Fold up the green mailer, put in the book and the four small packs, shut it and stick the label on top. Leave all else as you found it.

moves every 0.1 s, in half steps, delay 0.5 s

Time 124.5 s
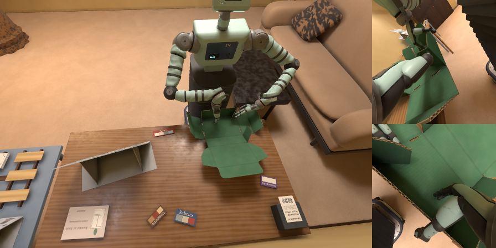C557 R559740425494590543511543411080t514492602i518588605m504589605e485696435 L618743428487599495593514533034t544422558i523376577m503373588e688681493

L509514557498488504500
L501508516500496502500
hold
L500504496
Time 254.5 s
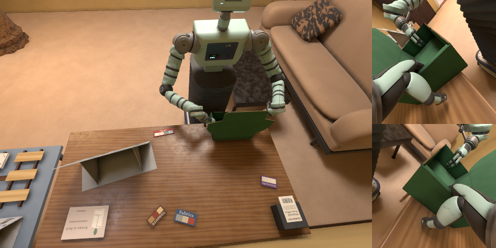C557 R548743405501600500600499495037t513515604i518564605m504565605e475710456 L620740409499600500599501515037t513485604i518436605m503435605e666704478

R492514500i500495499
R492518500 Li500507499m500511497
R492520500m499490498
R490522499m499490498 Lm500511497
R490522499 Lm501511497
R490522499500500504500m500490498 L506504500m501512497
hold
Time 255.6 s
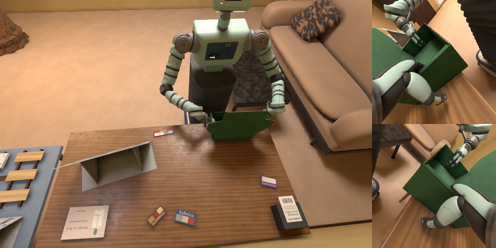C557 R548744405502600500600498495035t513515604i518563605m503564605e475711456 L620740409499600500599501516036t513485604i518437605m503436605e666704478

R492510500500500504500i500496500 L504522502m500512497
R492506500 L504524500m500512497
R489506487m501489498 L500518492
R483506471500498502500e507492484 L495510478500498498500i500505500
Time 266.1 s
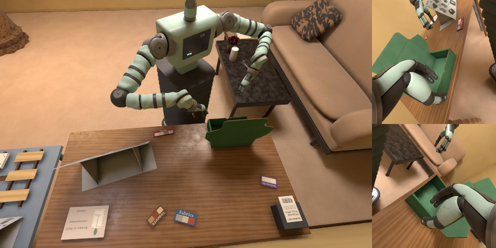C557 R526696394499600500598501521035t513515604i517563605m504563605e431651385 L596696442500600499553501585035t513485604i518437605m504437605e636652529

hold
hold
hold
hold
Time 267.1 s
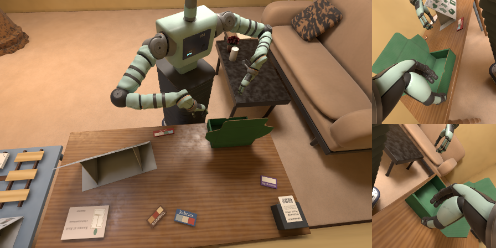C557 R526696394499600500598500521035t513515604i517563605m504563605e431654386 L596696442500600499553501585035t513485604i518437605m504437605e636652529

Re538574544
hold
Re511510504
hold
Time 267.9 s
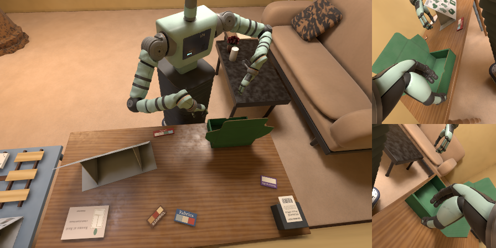C557 R526696394500600500598500521035t513515604i517563605m504563605e439683401 L596696442500600499553501585035t513485604i518437605m504437605e636651529

R428490453506534511500i500502500e448462503
R428490453507534512500e450456502
R428492453506534513500e453454502
R430492451506534513500e456454502
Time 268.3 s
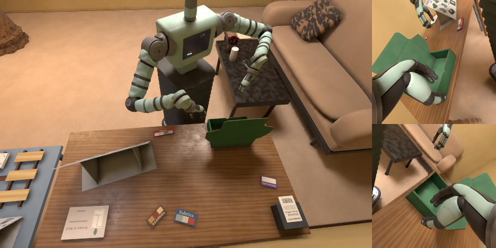C557 R519695389496600503599504510038t513514604i518565605m504565605e433679401 L596696442500600499553501585035t513485604i518437605m504437605e636651529

R430490451506534513500e460454501
R428490453506532513500e464454503
R428492453506532511500
R429492450506534511500
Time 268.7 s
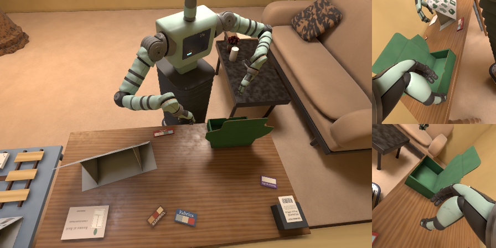C557 R501692377488599511597514481043t513512604i518567605m504567605e422671403 L596696442500600499553501585035t513485604i518437605m504437605e636652529

R430490451506534513500
R428490453506534513500e480456498
R428492453506534513500e486464499
R428492453506532513500e489462496
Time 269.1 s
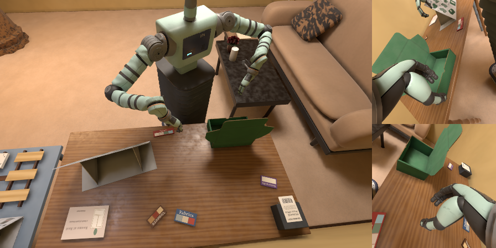C557 R487690367484597519589522461043t513512604i518567605m504567605e413662405 L596696442500600499553501585035t513485604i518437605m504437605e636651529

R428490453506532513500e492460493
R427490451506534513500e495462491
R426490449506534513500
R421488450504530512500
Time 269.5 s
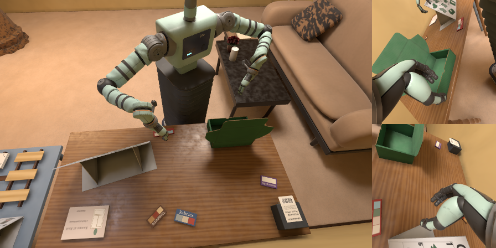C557 R469687355481594530571534438043t513512604i518567605m504567605e409654405 L596696442500600499553501585035t513485604i518437605m504437605e636652529

R417486449503528510500
R414484448503522510500e511476481
R412482448502518509500e517484476
R413480450501512507500
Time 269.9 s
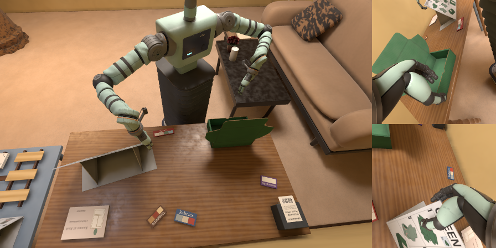C557 R452685344482590540550543425043t513512604i518567605m504567605e407646404 L596696442500600499553500585035t513485604i518437605m504437605e636652529

R414480451499508506500
R413480450499508506500
R420480454501508504500
R454488475
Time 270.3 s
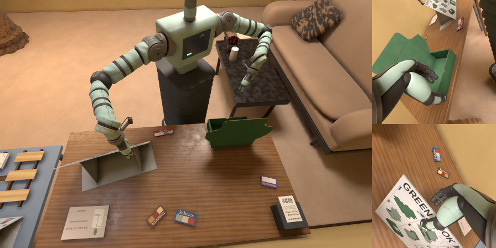C557 R436681333484588545535548420043t513512604i518567605m504567605e410641400 L596696442500600499553500585035t513485604i518437605m504437605e636652529

R488498494
R498500501498498504500
hold
R501504504
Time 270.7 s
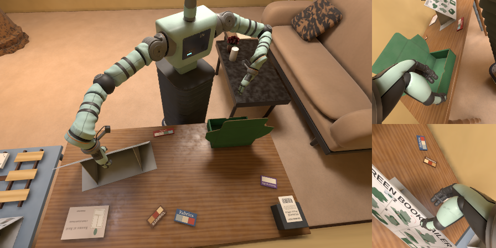C557 R416676322486587548529550418043t513512604i518567605m504567605e418638391 L596696442500600499553500585035t513485604i518437605m504437605e636652529

R499516511
R496528521
R495532525
R492532525500502500500
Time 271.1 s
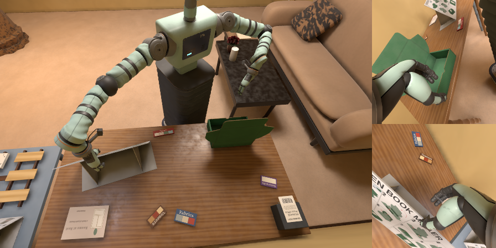C557 R414675321485587547528550418043t513512604i518567605m504567605e419637390 L596696442500600499553500585035t513485604i518437605m504437605e636651529

R492532525
R495530522
R497520515
R499506506
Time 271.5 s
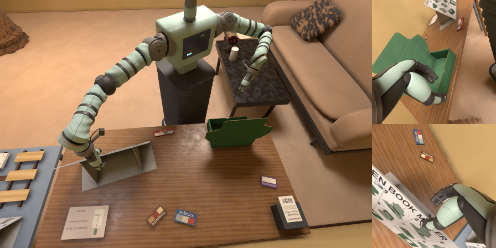C557 R414681324484587547528550418043t513512604i518567605m504567605e415640394 L596696442500600500553500585035t513485604i518437605m504437605e636652529

hold
hold
hold
hold
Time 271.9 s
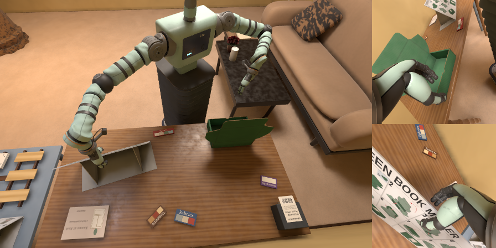C557 R412687328485587547527550418043t513512604i518567605m504567605e411642398 L596696442500600499553500585035t513485604i518437605m504437605e636652529

R501500504
R503500503
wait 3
Rt500506500i500495500m500495500
hold
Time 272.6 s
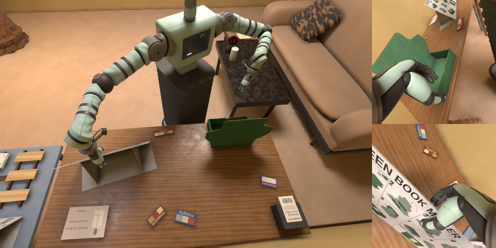C557 R412687328485587547527550418043t513512604i518567605m504567605e411642398 L596696442500600499553500585035t513485604i518437605m504437605e636652529

Rm500495500
Rt500504500i500496500m500495500
Rt500504500i500496500m500495500
Ri500496500m500495500
Rt500504500i500496500m500495500
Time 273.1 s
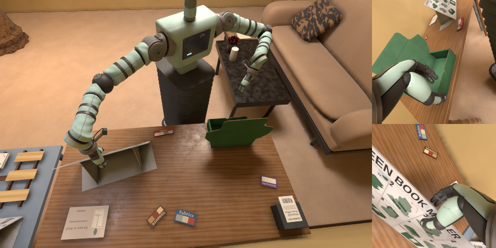C557 R413687328485587547527550418034t513516604i518563605m504563605e411642398 L596696442500600499553500585035t513485604i518437605m504437605e636652529

Rt500504500i500496500m500495500
Rt500504500i500496500m500495500
Rt500504500i500496500m500494500
Rt500504500i500496500m500494500
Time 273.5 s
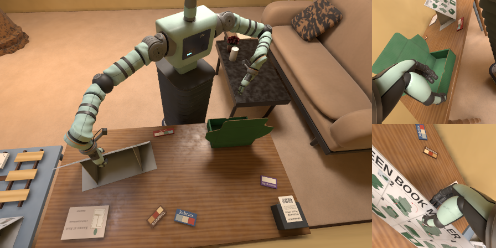C557 R413687328485587547527550418026t513519604i518559605m504558605e411642398 L596696442500600499553500585035t513485604i518437605m504437605e636652529

Rt500504500i500496500m500494500
Rt500505500i500496500m500494500
Rt500505500i500496500m500494500
Rt500505500i500496500
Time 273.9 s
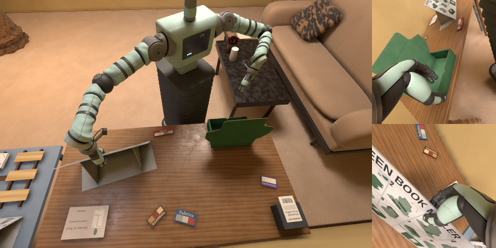C557 R413687328485587547527550418017t513524605i518554605m504552606e411642398 L596696442500600499553500585035t513485604i518437605m504437605e636652529

Rt500505500i500496500
Rt499500500i500495500
Ri500495500
Rt500503499i500497500m500498499
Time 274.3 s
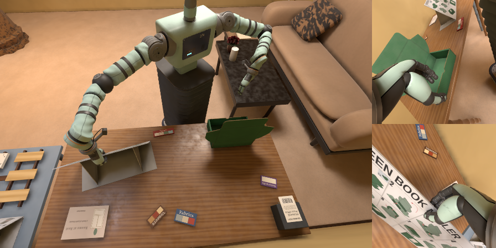C557 R413687328485587547527550418006t513529605i518550605m504545606e411642398 L596696442500600499553500585035t513485604i518437605m504437605e636652529

Rt502519493i499492496m500493496
Rt504533483i498483490m501489493
Rt506540474i498478485m501485491
Rt506538475
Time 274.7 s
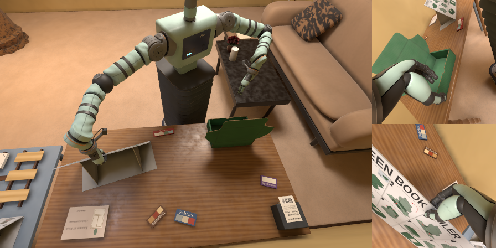C557 R413686328485587547527550418002t513529605i518545605m504543606e411642398 L596696442500600499553500585035t513485604i518437605m504437605e636652529

hold
hold
R493490523492500496500m501484490
R488480543482500494500e442484568
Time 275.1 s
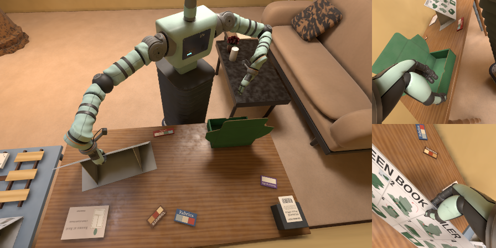C557 R413687328485587547527550418000t512533604i518542604m502542605e411642398 L596696442500600499553500585035t513485604i518437605m504437605e636652529

R486476553479500494500e442492578
R486476555481500492500e452504575
R484480554481500492500
R485482551482502494500
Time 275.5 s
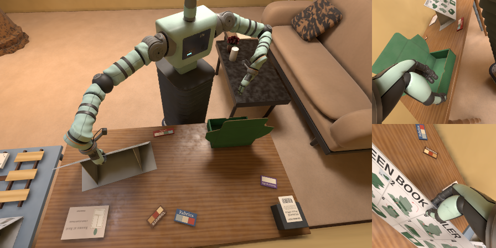C557 R412686330486588545528547416000t513534604i517542604m504543606e408641402 L596696442500600500553500585035t513485604i518437605m504437605e636652529

R486480550482502494500
R486476547485500494500
R489462534489500496500
R494450518
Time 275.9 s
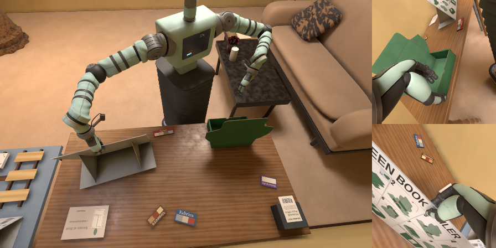C557 R409681340490595530530531410000t513534604i517543604m504543606e397643419 L596696442500600499553501585035t513485604i518437605m504437605e636652529

R501446507
R503450503
R501470502
hold
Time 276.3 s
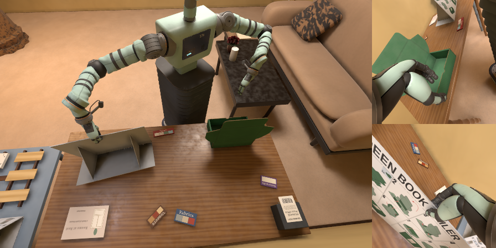C557 R406675349494598518530519407000t513534604i517543604m504542606e393647432 L596696442500600500553500585035t513485604i518437605m504437605e636652529

hold
hold
hold
Re505514493
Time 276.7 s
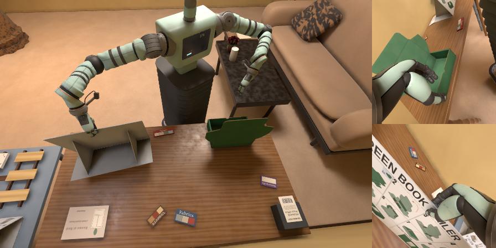C557 R406666349494598518530519407000t513534604i517543604m504542605e392642431 L596696442500600500553500585035t513485604i518437605m504437605e636652529

Re510530487
R507500502e510526487
R537500498e506506488
R569500493e505494483
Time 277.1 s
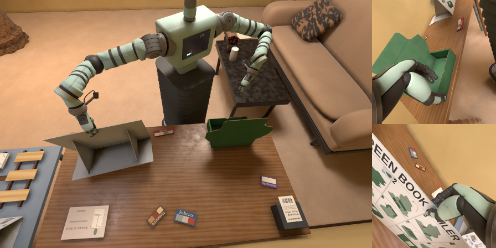C557 R406666349494598518530519407000t513534604i517543604m504542605e392642431 L596696442500600499553500585035t513485604i518437605m504437605e636652529

R583500492e503486482
R586498492t505536477
R585500493
R585502493499498498500
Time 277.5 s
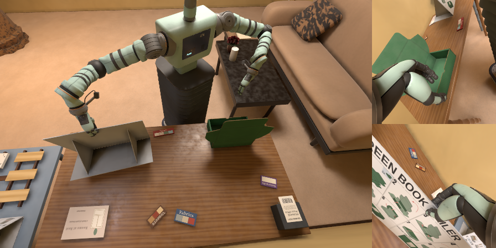C557 R409666349494598518530519407000t513534604i517543604m504542605e394647429 L596696442500600500553500585035t513485604i518437605m504437605e636652529

R585500493
R582500493
R585500493
R586500492
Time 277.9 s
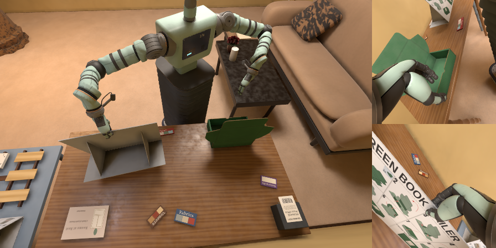C557 R430666346494598518530519407000t513534604i517543604m504542605e395643423 L596696442500600500553500585035t513485604i518437605m504437605e636652529

R585500493e526456453
R585498493
R586500492499498498500
R585502493
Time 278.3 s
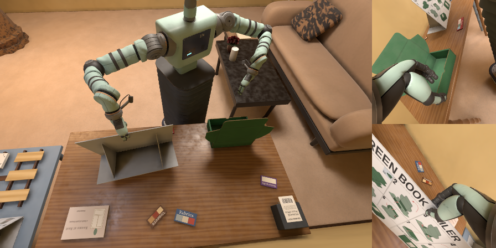C557 R446667344494598518531519407000t514534604i517543604m504542605e398636415 L596696442500600500553500585035t513485604i518437605m504437605e636652529

R567510494e539452463
R552522494
R533536496
R513542497500500497500
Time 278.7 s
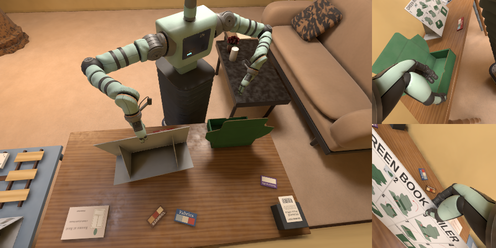C557 R465667342493598518532520407000t514534604i517543604m504542605e405624405 L596696442500600500553500585035t513485604i518437605m504437605e636652529

R506538488506500501500
R508530475510500502500
R514522463514500504500
R517518458516500507500t504536477m501484489
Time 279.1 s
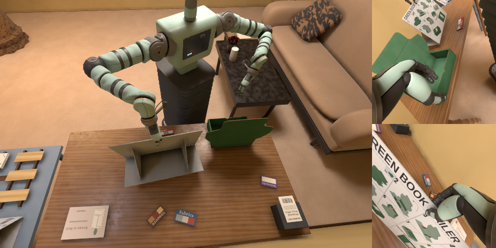C557 R477672341493598518532519407000t514534604i517543604m504542605e411624398 L596696442500600500553500585035t513485604i518437605m504437605e636652529

R517516458518500506500
R516516459518500506500
R514516460515500506500
R512516464512500506500
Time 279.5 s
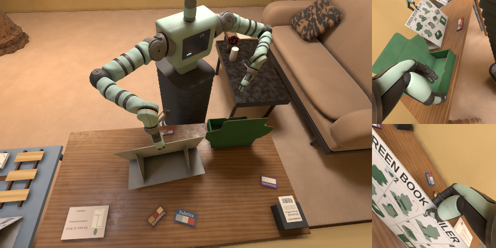C557 R479679335492596526531527409000t514534604i517543604m504542605e417634392 L596696442500600499553500585035t513485604i518437605m504437605e636652529

R512518467512500506500
R510518471512500506500
R507512484508500504500
hold
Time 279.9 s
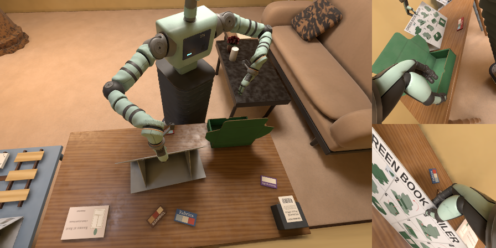C557 R483683325488591539530541414000t513534604i517543604m503542605e431641383 L596696442500600500553500585035t513485604i518437605m504437605e636652529

hold
hold
Rt501520491i499488494m501492495
Rt499500500i500499500m500499500
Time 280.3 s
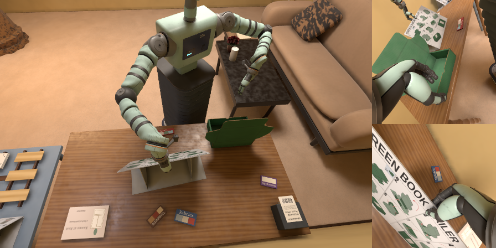C557 R485687319485586548528550418000t513533604i517543604m503542605e443643378 L596696442500600500553500585035t513485604i518437605m504437605e636652529

Rt500499500i500501500m500501500
Rt500499500i500501500m500501500
R498502504t500499499i500502499m500502499
Rt500498499i500503499m500503499
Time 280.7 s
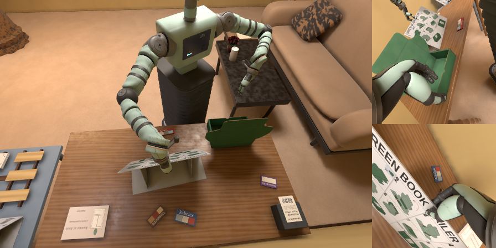C557 R485687319484587547528550418000t513533604i518543604m503542605e442644378 L596696442500600499553500585035t513485604i518437605m504437605e636652529

Rt500492500i500510500m500512500
Rt500487500i500516501m500516500
Rt500490500i500512501
Rt500494500i500506501
hold
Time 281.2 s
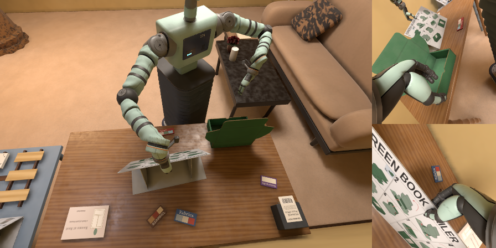C557 R485687320484587547528550418002t513530604i518546604m503545605e442644378 L596696442500600499553501585035t513485604i518437605m504437605e636652529

hold
R502486496
R506460482
R510444471
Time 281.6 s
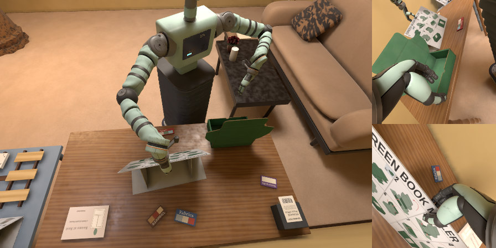C557 R485687320484587547528550418027t513520604i518559605m503559605e442644378 L596696442500600499553500585035t513485604i518437605m504437605e636652529

R512440470
R509454480
R505480493
R498496501
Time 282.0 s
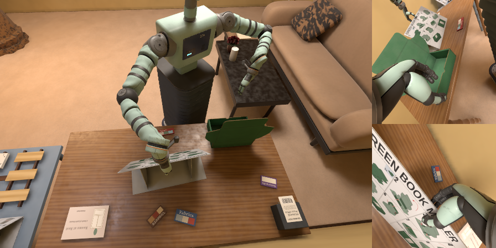C557 R485684318484587547528550418029t513518604i518560605m503561605e445641377 L596696442500600499553500585035t513485604i518437605m504437605e636652529

hold
hold
hold
hold
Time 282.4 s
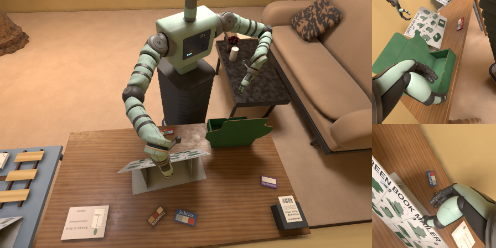C557 R488673312485587548528550418029t513518604i518560605m503561605e452636374 L596696442500600499553501585035t513485604i518437605m504437605e636652529

R500502500
hold
hold
hold
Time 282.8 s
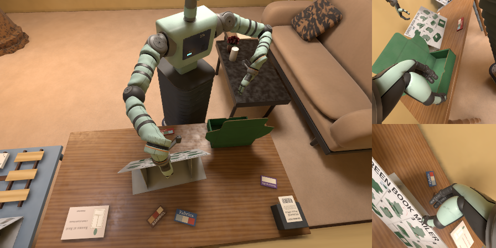C557 R487673312484587547528550418029t513518604i518560605m503561605e452636374 L596696442500600499553500585035t513485604i518437605m504437605e636652529

R504498520496486495500
R510496538494472489500
R510496544493466488500
R510494544493466488500
R511494545496466488500
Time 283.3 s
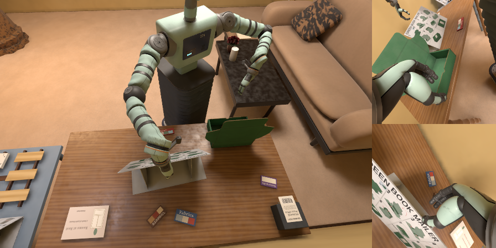C557 R487673312484587547528550418029t513518604i518560605m503561605e452636374 L596696442500600499553501585035t513485604i518437605m504437605e636652529

R512496544496466488500
R511496542496466488500
R511496542496468488500
R511496545494468487500
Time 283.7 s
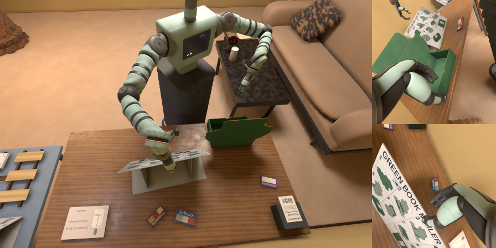C557 R489672319481590539548543424029t513518604i518560605m503561605e442639377 L596696442500600499553501585035t513485604i518437605m504437605e636652529

R512498547494466487500
R515502550496466488500
R518506555496466488500e483518514
R525512562496466488500e486526514
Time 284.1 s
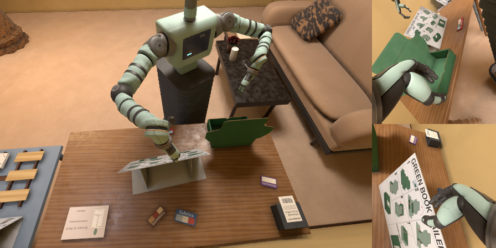C557 R492671329480594529572534439029t513518604i518560605m503561605e434641381 L596696442500600499553501585035t513485604i518437605m504437605e636652529

R530518569496466488500e489528514
R536526576496468488500e491532515
R544534583496470488500e499540514
R545540584497472490500
